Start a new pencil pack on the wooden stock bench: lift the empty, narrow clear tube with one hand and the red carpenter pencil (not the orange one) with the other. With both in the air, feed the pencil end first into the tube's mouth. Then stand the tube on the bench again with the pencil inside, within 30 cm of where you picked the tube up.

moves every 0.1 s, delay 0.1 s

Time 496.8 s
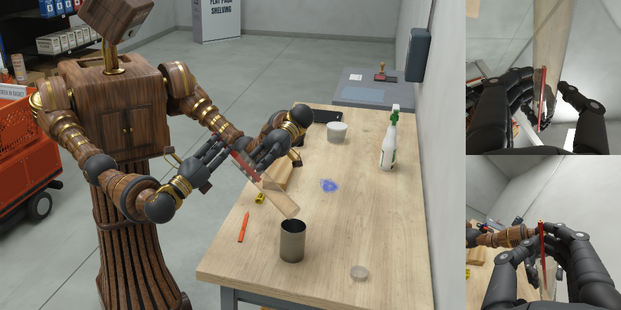C526 R488623519562459567536439430002t500487644i523508646m500507647r477507646e396654546 L509640516440536429541438434039t500533645i523476646m500476647r477476647e506673613

hold
R500499500
hold
hold
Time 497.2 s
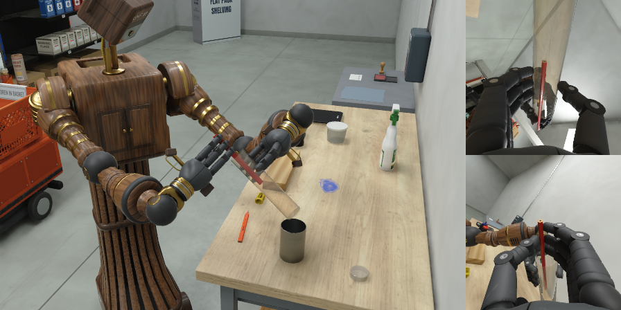C526 R488624519562459567536438430002t500487644i523508646m500507647r477507646e397653545 L509640517440536429541438434039t500533645i523476646m500476647r477476647e506673613

Rt500507497i500495498m500494497r500495498
R498499501t500502499i500498499m500498499r500498499
R498498501t500499500i500501500m500501500r500501500
R498497501t500498500i500502500m500502500r500502500
R498497501t500497500i500504500m500504500r500503500
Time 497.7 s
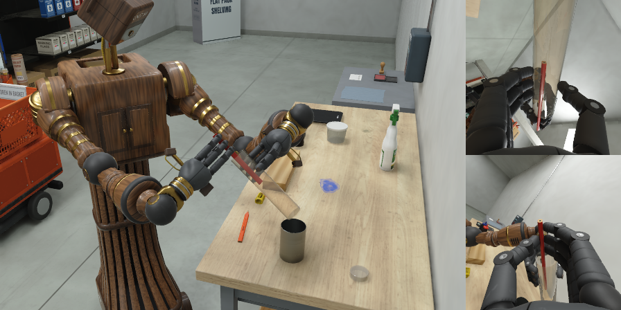C526 R488623519562459567536438430005t500486645i523509647m500508647r477508647e396655546 L509640517440536429541438434039t500533645i523476646m500476647r477476647e506673613

R497498500t500496500i500505500m500504500r500504500
R492500496t500488500i500514500m500514500r500515500
R487503492t500480500i500518500m500518500r500521500 L503500502
R482504488t500480500i500520500m500519500r500519500 L517505513501497504500
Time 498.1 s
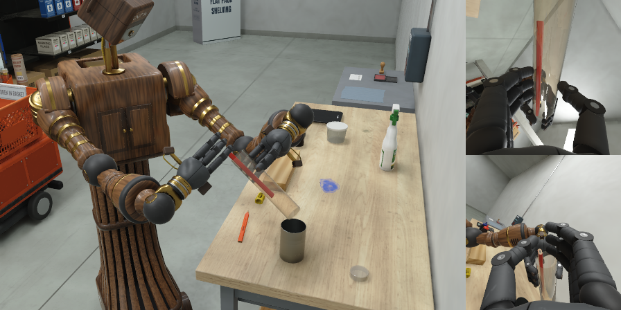C526 R485623518562459567536439430020t500479645i523517647m500516647r477516647e395657545 L509640517440536429541438434039t500533645i523476646m500476647r477476647e506672614

R478504486t500487500i500516500m500516500r500516500 L533510525501495508500
R479504487 L541512532501494510500
R482503489 L542511533500494511500
R488502493 L540511533500494511500
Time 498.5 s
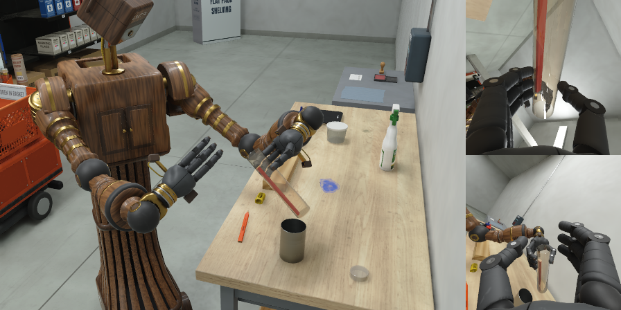C526 R477625512562460567536439430052t500464645i523534647m500533647r477534647e391658542 L521644526441531425551443436039t500533645i523476646m500476647r477476647e513675625

L539511533501494510500
Rm500501500 L539511533501494510500
L539511534500494511500
L539512534500493511500
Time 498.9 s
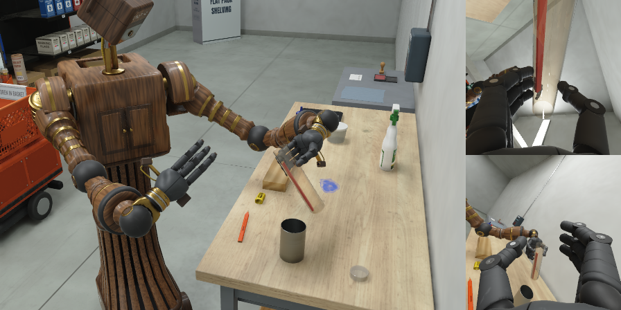C526 R474626510562459567536439430055t500463645i523536647m500535647r477536647e389658541 L541649542445521419567454442039t500533645i523476646m500476647r477476647e521674648

L538512534501493511500
L537512534501493511500
L537512534501493511500
L536513535500493511500
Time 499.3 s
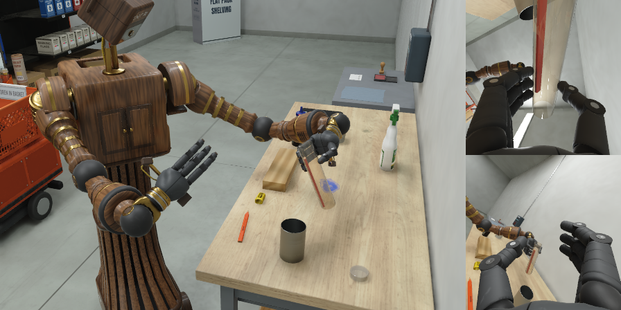C526 R474625510562459567536438430055t500463645i523536647m500536647r477536647e389658541 L558655557451513414580468450039t500533645i523476646m500476647r477476647e525671663

L536513535500493511500i500503500r500506499
L535513536501492511500
L534514536501492510500
R499499500 L533515537500492510500
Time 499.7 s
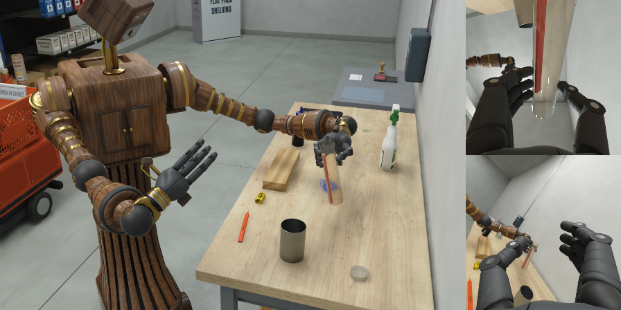C526 R474626510562459567536438430055t500463645i523536647m500536647r477536647e389658541 L574660573460506409590482460039t500533645i523475647m500476647r477476647e526667674

L531517536500492511500
L527520533500492509500
L522522528500493507500
L515521520500495505500
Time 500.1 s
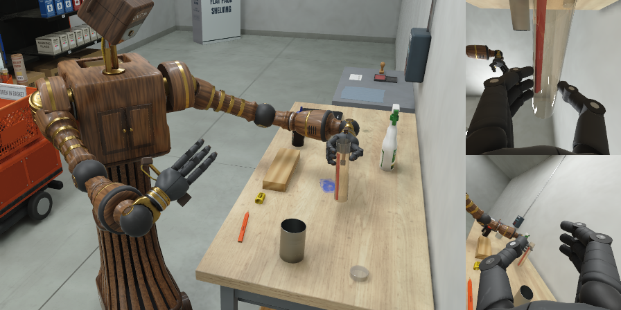C526 R474625510562459567536438430055t500463645i523536647m500536647r477536647e389658541 L586667587469501405595495469039t500533645i523476647m500476647r477476647e526666679

L507518510500498503500
L502515504
L501510501
L500507500
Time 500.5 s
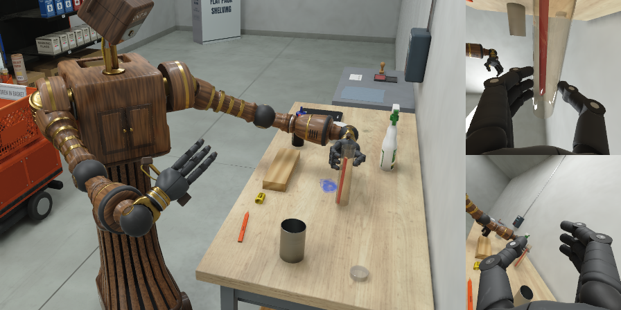C526 R474625510562459567536439430055t500463645i523536647m500536647r477536647e389658541 L590676593474500404596500474039t500533645i523476647m500476647r477476647e525668678

L499504500
L499502501
hold
hold
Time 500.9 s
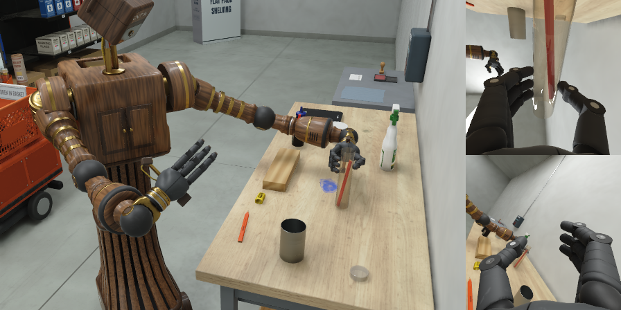C526 R474625510562459567536438430055t500463645i523536647m500536647r477536647e389658541 L590678593474500404596500474039t500533645i523476647m500476647r477476647e525668677

Lt500494499m500504499r500504499
L501500502t500498500i500501500m500501500r500501500
Lt500501500i500499500m500499500r500499500
L500499503t500502500i500498500m500498500r500498500
L501499507t500503500i500496500m500497500r500496500
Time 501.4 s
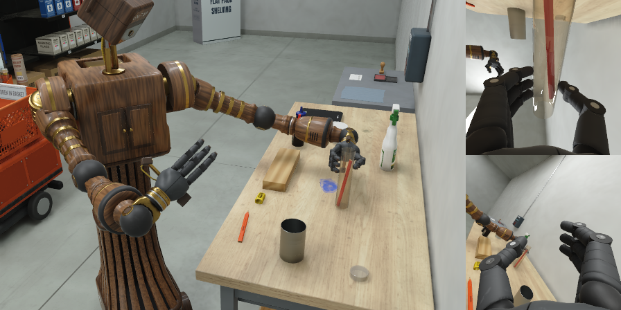C526 R474625510562459567536438430055t500463645i523536647m500536647r477536647e389658541 L590678594474500404596500474042t500535645i523474647m500475647r477475647e525668677

L503499513t500504500i500495500m500496500r500496500
L506498523t500512500i500485500m500485500r500485500
L510496534t500519500i500478500m500478500r500478500
L512494543t500525500i500473500m500472500r500472500
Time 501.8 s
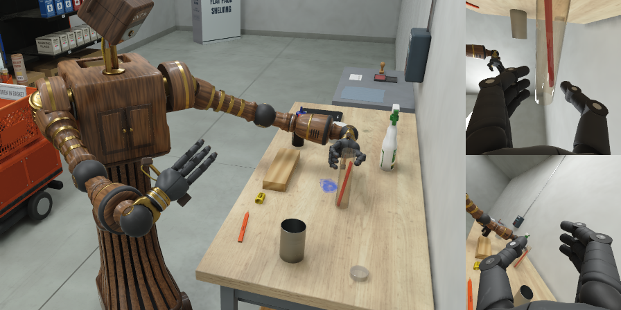C526 R474625510562459567536439430055t500463645i523536647m500536647r477536647e389658541 L593677604474500404596500474064t500544645i523461648m500462647r477462647e526665680

L513493546t500517499i500481499r500480499
L511493540500500500500t500508499
L507495528m500496499
L503497514
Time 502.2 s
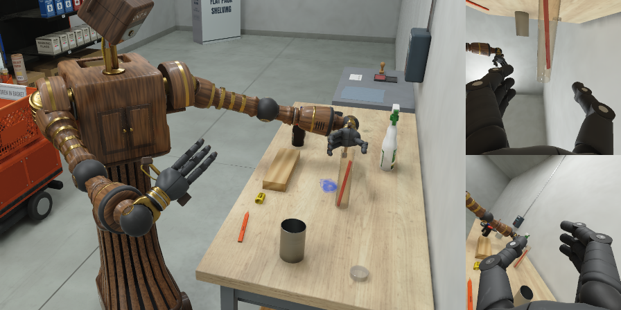C526 R474625510562459567536438430055t500463645i523536647m500536647r477536647e389658541 L597675620474500403597500474099t500559645i523443647m500443647r477443647e528660679

Lt500501500
hold
hold
hold
